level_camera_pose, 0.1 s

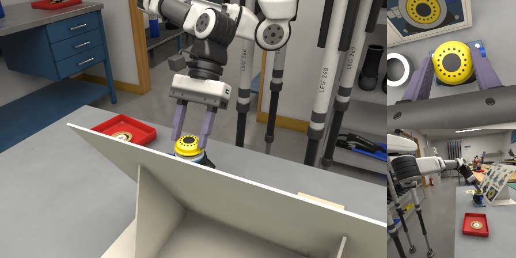R -18 343 510, -25 84 -48, -87 1 49, 50. Camera 462, -1 53 85, 100 3 0
R495586377475584452413501549050

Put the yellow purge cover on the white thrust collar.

R496587377475584452413502549044
